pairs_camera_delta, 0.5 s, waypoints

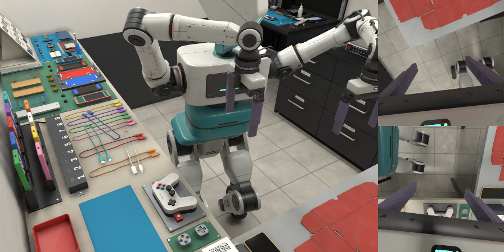R 156 -19 957, 0 82 58, 37 54 -76, 128. L 539 1 1029, 0 82 58, -96 16 -23, 128. Base. Camera 766, 0 -82 -57

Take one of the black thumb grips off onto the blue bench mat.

R: position x=-26 y=+18 z=-7 rotation rx=+0.0 ry=+25.2 rz=+17.8 grip=-40 | L: position x=+0 y=+0 z=+0 | base forward=+0 left=+0 turn_left=+0.0
